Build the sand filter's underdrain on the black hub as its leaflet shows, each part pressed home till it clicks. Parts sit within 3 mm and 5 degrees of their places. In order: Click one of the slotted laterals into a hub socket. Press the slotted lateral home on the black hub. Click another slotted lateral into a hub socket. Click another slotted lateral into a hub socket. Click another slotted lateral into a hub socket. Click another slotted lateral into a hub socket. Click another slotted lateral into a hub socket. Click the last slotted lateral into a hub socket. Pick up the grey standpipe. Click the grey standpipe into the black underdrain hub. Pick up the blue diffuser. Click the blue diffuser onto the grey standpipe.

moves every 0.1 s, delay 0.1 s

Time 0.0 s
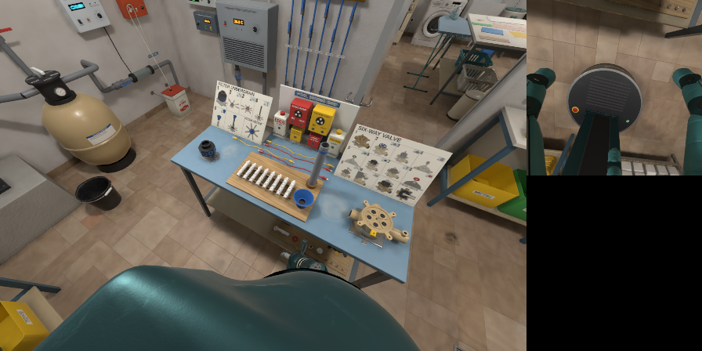C552 R538731295503600504564502423148t500416653i573542653m427542653e504648237 E535552

hold
R504499499500498498500t500506500i495497500m505497500
R509498499500496495500t500512500i490494500m510494500
R515495497500493493500t500511500i490494500m510494500
R520493494500490491500t500509500i491495500m509495500
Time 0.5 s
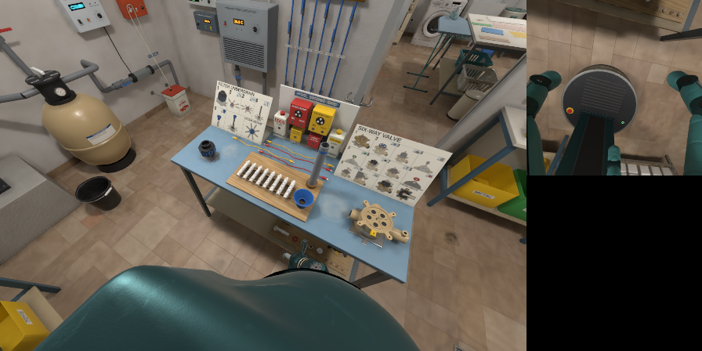C552 R542730294508600505569498427130t500427653i563537653m437537653e504649237 E535552

R524491490499487489500t500506500i491495500m509495500
R523489486497485489500t500505500i491495500m509495500
R522487482496485490500t500505500i491495500m509495500
R521487480495485490500t500507500i491495500m509495500
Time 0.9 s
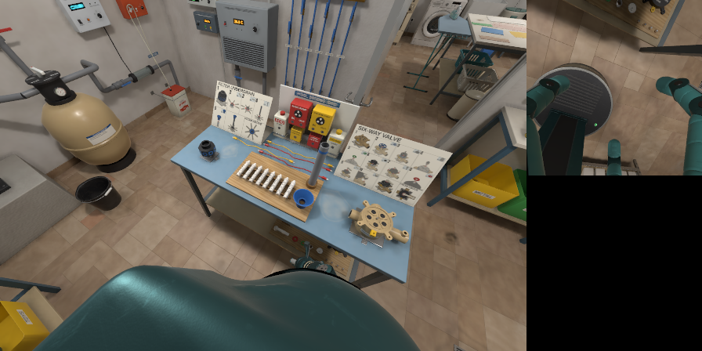C552 R551726290521598505579486441111t500433653i554531653m446531653e503648237 E535552

R520487478494485491500t500508500i490494500m510494500
R520486478493484491500t500508500i490494500m510494500
R519486478492484491500t500508500i490494500m510494500
R519486478492485491500t500508500i490494500m510494500
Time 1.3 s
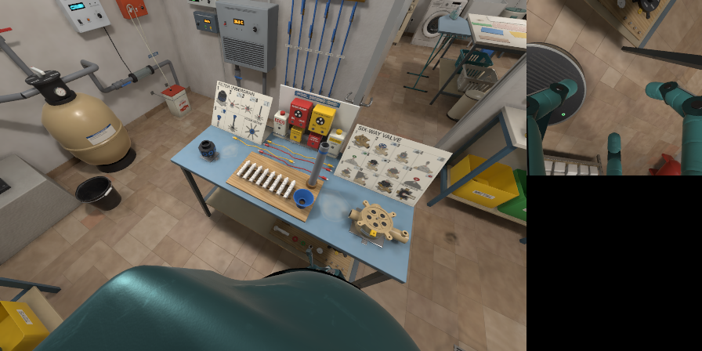C552 R560720281532595504588471462087t500443653i543525653m457525653e502648237 E535552

R518486479492485492500t500508500i489494500m511494500
R518486480492485492500t500509500i489494500m511494500
R517485480492485492500t500512500i495497500m505497500
R517485480492485492500t500512500i495497500m505497500
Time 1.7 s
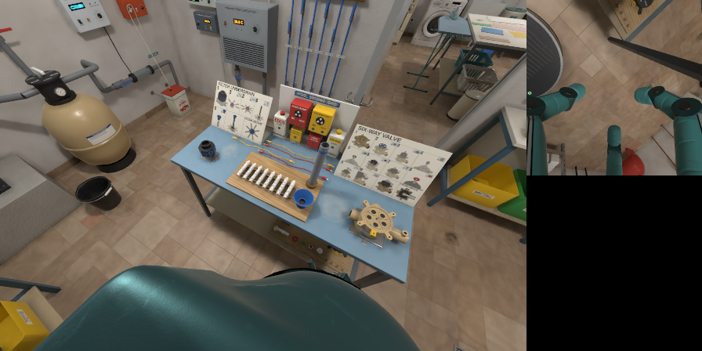C552 R569713271544590502589457489058t500456653i530517653m470517653e500648237 E535552

R517485481491485492500t500513500
R517484482491486492500t500505499i493496498m507496498
R516483482491486493500t500515495i479488491m521488491
R516483481490486493500t500502499i498499499m502499499
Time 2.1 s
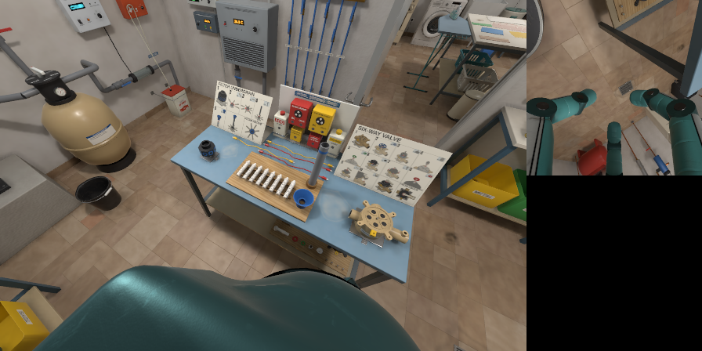C552 R575707264552585502585448511043t500467652i525514652m475514652e500648237 E535552

R516482481489485494500t500510498i492496497m508496497
R515481481489485494500t500496502i511506504m489506504
R515480482489486495500t500497502
R514480482488486495500
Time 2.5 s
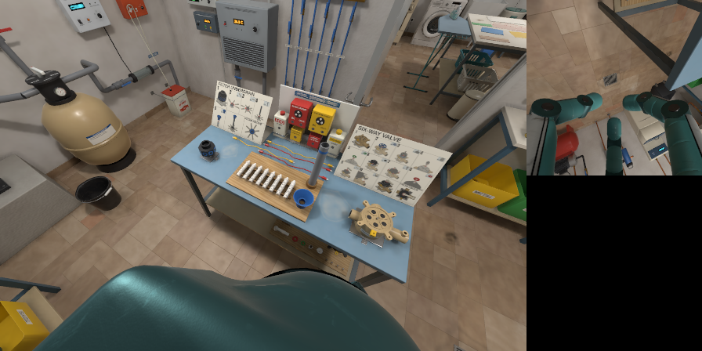C552 R582699256559581502575445536033t500473651i520512651m480512651e499648238 E535552

R515479482488486495500
R514478482488486496500
R514476484488486497500
R514475485487487497500
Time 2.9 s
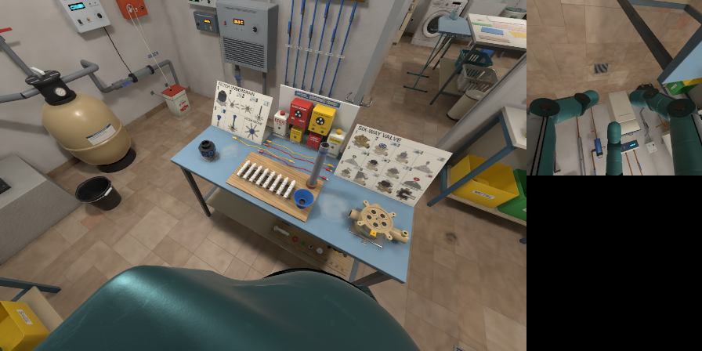C552 R588690248563578502562449560043t500470653i526515652m474515652e500648239 E535552

R515474486487487496500
R515472487487486496500
R512472485487487498500
R507473483487489500500
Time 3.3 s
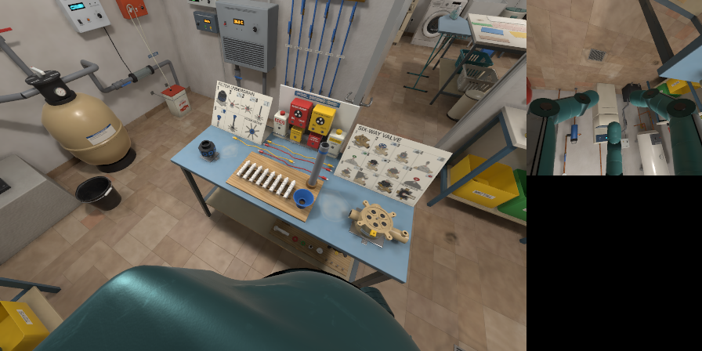C552 R594679242566575501545459579044t500470653i526515652m474515652e502648240 E535552

R502477482488493501500
R497483483489496502500
R496490487493498502500
hold
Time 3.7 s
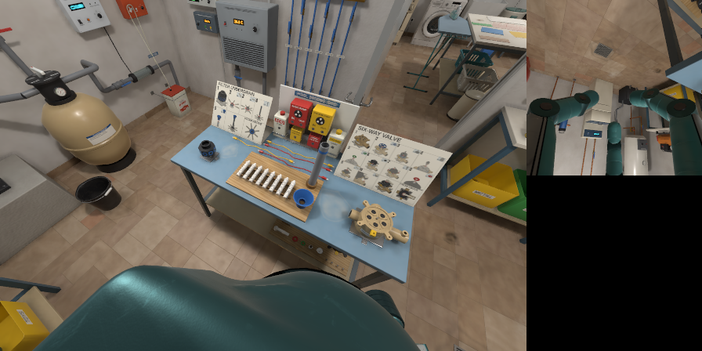C552 R594670234564577495538475589044t500470653i526515652m474515652e505649241 E535552

hold
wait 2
R500500500
B500500502
B500500507
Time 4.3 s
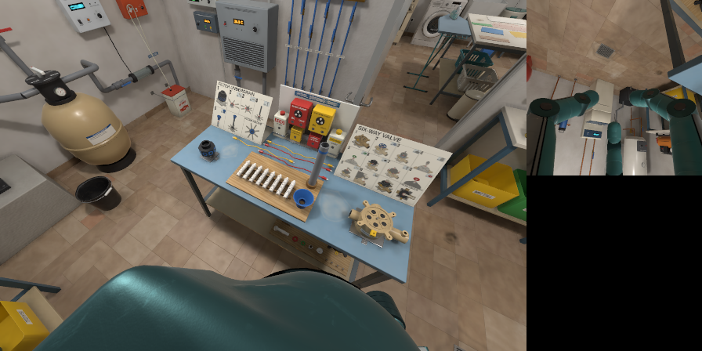C552 R594670234564577494538475589044t500470653i526515652m474515652e505649241 E535552

B500500515
B500500524
B500500531
R500500501 B500500538
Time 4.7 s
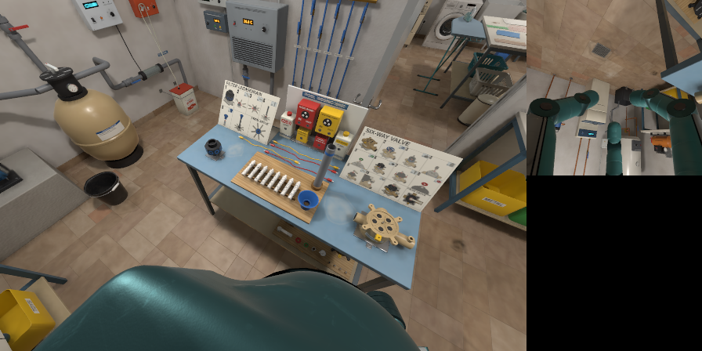C552 R594670234564577494538475589044t500470653i526515652m474515652e505649241 E535552

B500500545
B500500551
B500500557
B500500563
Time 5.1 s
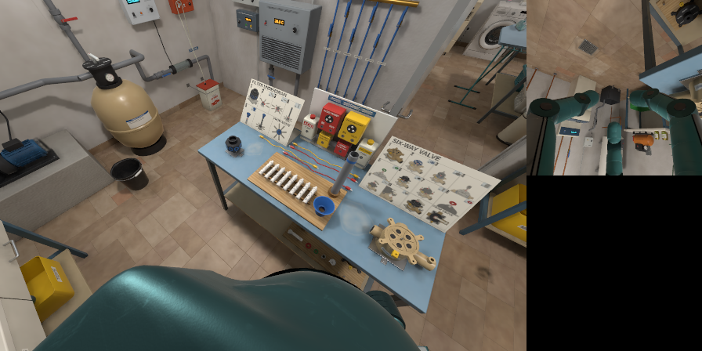C552 R594670234564577494538475589044t500470653i526515652m474515652e505649241 E535552

B500500569
B500500573
R499500501 B500500577
B500500580
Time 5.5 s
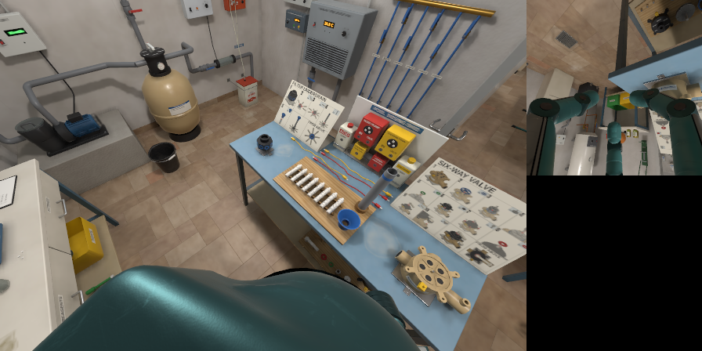C552 R594670234564577494538475589044t500470653i526515652m474515652e505649241 E535552

B500500583
B500500585
B500500586
B500500587
